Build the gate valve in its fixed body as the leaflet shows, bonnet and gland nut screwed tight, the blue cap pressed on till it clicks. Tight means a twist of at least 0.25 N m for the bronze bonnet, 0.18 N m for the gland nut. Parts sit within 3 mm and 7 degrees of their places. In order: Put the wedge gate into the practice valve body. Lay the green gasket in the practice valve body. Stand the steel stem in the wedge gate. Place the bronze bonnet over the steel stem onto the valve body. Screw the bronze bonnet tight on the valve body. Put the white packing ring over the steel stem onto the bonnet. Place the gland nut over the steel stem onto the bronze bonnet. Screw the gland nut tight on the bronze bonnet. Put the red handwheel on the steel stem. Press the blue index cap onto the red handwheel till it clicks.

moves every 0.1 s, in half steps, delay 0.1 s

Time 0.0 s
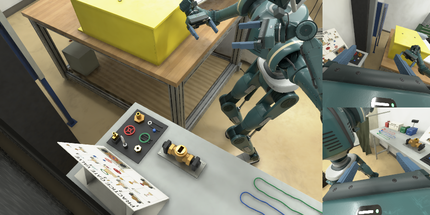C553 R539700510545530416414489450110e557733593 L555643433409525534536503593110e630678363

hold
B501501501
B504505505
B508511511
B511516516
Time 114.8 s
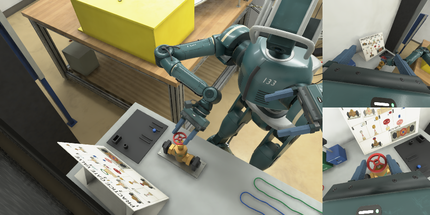C553 R498720372437559449437500578057e485686458 L564643344403525496497503600110e661678309

R499506498
R499508498
R500508500
R501510502
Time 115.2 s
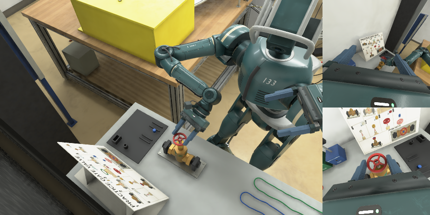C553 R498721372437559449437500578057e485686458 L564643344403525496497503600110e661678309

R500510500
R500508500
R500508500
R500510500
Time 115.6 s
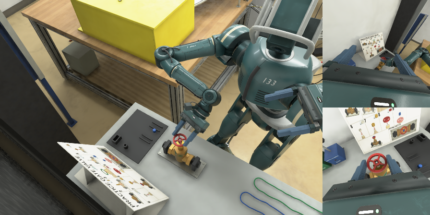C553 R498723372437559449437500578057e485687458 L564643344403525496497503600110e661678309

R500510500
R500510500
R500508500
hold
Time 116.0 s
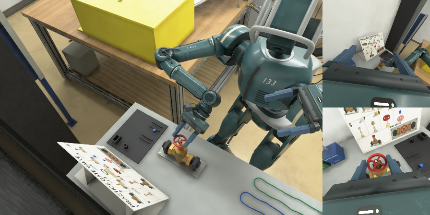C553 R498726372437559449437500578057e485689458 L564643344403525496497503600110e661678309

R500502500
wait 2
R500502500500500500515
R500502500500500500513
hold
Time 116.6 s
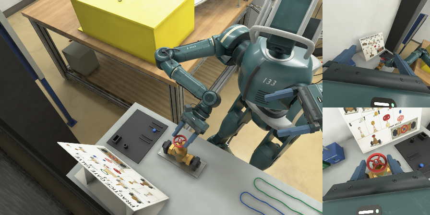C553 R498726372437558449437500578069e486689458 L564643344403525496497503600110e661678309

hold
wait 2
R520484518502494499500
R533470541502488499463
R516470562502484499500
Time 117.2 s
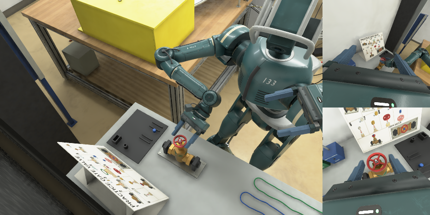C553 R500724374439559447434500576070e485687461 L564643344403525496497503600110e661678309

R485482575501482497500e494484616
R454510574501482497500e505494644
R436536566502482499500
R430556558504482499500
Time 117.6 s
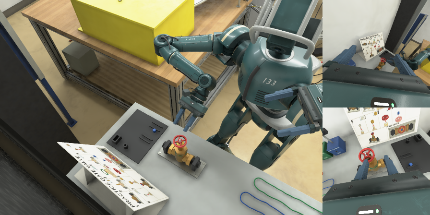C553 R497722387446560441427500568040e484686481 L564643344403525496497503600110e661678309

R433566554504482499500
R437572553502482499500
R439574552501482497500e542508584
R438574550501482497500e537504561
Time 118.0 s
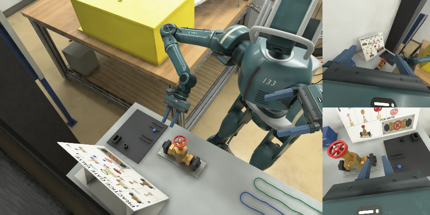C553 R483735399454562436418499557033e492691507 L564643344403525496497503600110e661678309

R440570550502484499500e530500548
R449566544502486499500
R456558537500488500500
R474550521
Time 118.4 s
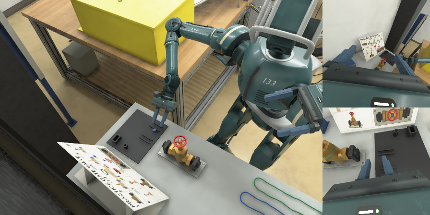C553 R469752411464563431411499546033e499692518 L564643344403525496497503600110e661678309

R488538509
R498522501
hold
hold
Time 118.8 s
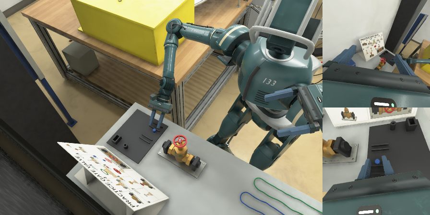C553 R466759413465563431410499544033e499694518 L564643344403525496497503600110e661678309

hold
R498514494499498498500
R496526489
R495532487
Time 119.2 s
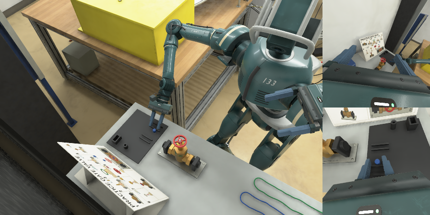C553 R466761412466563430410500544033e499694518 L564643344403525496497503600110e661678309

R496526489
R495514493
hold
R500502500
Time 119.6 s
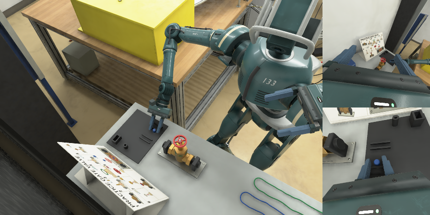C553 R465765410466563430410500544033e497697514 L564643344403525496497503600110e661678309

R501500502500500500475
hold
hold
hold
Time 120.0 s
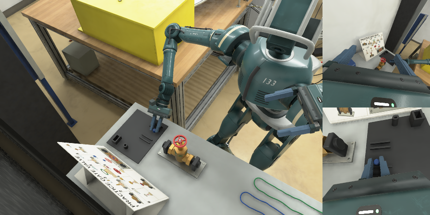C553 R465765410466563430410500544017e497697515 L564643344403525496497503600110e661678309

hold
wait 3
R504472494
R513444484
R527424470
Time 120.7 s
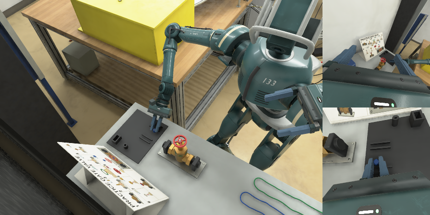C553 R466761409466563430410500544016e497695515 L564643344403525496497503600110e661678309

R537418457500498500500
R542416449500496500500e481470473
R543416446
R544416448500498500500
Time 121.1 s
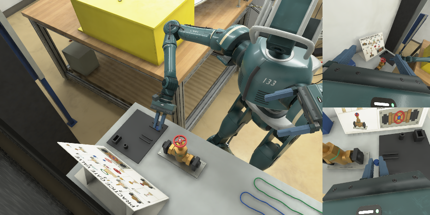C553 R474744400467563430409500542016e494689510 L564643344403525496497503600110e661678309

R544416448500498500500
R543416446
R544418444500498500500e476458441
R551426439e476454430
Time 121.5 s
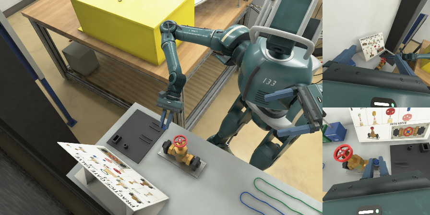C553 R482728390468563429409500542016e490685503 L564643344403525496497503600110e661678309

R556440435501498502500
R557464432
R552490436500498500500
R533514459
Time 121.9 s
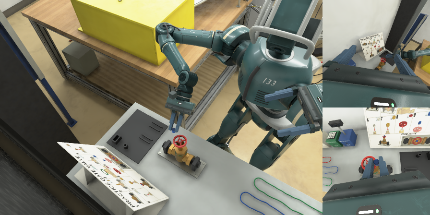C553 R495715375468563429408499540016e485677481 L564643344403525496497503600110e661678309

R513530484
R502526499
Re500502500
hold
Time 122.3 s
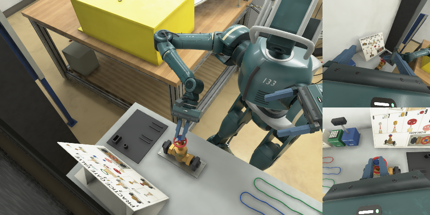C553 R498719371469563429408499540016e484680479 L564643344403525496497503600110e661678309

hold
hold
R500502500
R501506497
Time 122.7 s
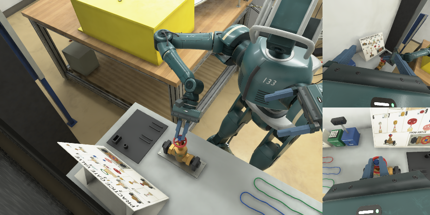C553 R498720371469563429408499540016e484680479 L564643344403525496497503600110e660678309

R501510497
R500510500
R500510500
R500510500
